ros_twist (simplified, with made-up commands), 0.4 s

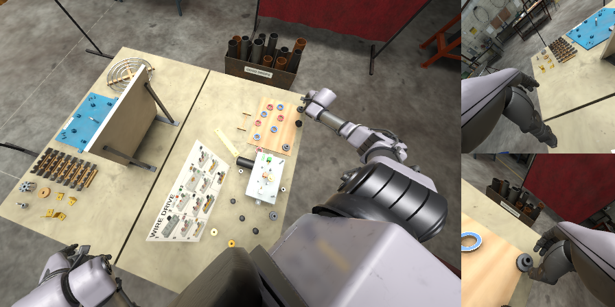R 328 -737 65, 0 0 -100, 50 -87 0, 33, tips 15 23 124, 23 71 125, 5 71 125, -11 40 66, -27 37 59. L 380 394 288, 0 0 -100, -78 -63 0, 96, tips 15 12 123, 26 -105 124, 5 -106 125, -16 -106 122, -40 -102 103. Base. Camera 199 -34 842, 24 -21 -95, -66 -75 0

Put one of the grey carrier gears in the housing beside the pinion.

right_twist: {linear: {x: 0.011, y: -0.002, z: -0.023}, angular: {x: 0.00, y: 0.01, z: 0.00}}
right_gripper: {position: 0.033}
right_thumb: {thumb_x: 0.000, thumb_y: 0.000, thumb_z: 0.000}
right_index: {index_x: 0.000, index_y: 0.000, index_z: 0.000}
right_middle: {middle_x: 0.000, middle_y: 0.000, middle_z: 0.000}
right_ring: {ring_x: 0.000, ring_y: 0.000, ring_z: 0.000}
right_little: {little_x: 0.000, little_y: 0.000, little_z: 0.000}
left_twist: {linear: {x: 0.000, y: 0.000, z: 0.000}, angular: {x: 0.00, y: 0.00, z: 0.00}}
left_gripper: {position: 0.096}
left_thumb: {thumb_x: 0.000, thumb_y: 0.000, thumb_z: 0.000}
left_index: {index_x: 0.000, index_y: 0.000, index_z: 0.000}
left_middle: {middle_x: 0.000, middle_y: 0.000, middle_z: 0.000}
left_ring: {ring_x: 0.000, ring_y: 0.000, ring_z: 0.000}
left_little: {little_x: 0.000, little_y: 0.000, little_z: 0.000}
cmd_vel: {linear: {x: 0.000, y: 0.000}, angular: {z: 0.000}}
